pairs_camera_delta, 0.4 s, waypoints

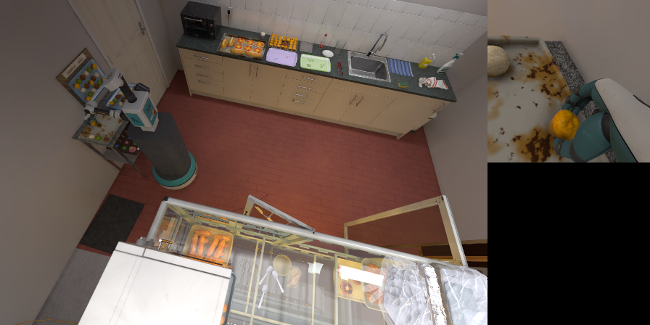R -1494 -392 1860, -6 45 89, -92 32 -22, 39, tips 15 19 124, 24 73 125, 6 74 125, -10 40 64, -21 39 58. Base. Camera 1612, 6 -44 -89

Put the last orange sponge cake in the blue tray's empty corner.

position x=+10 y=-47 z=-43 rotation rx=-0.1 ry=+0.4 rz=+1.0 grip=-16 thumb thumb_x=+0 thumb_y=+5 thumb_z=-1 index index_x=-1 index_y=-3 index_z=+0 middle middle_x=+0 middle_y=-4 middle_z=-1 ring ring_x=+0 ring_y=+1 ring_z=-5 little little_x=+1 little_y=+1 little_z=-3
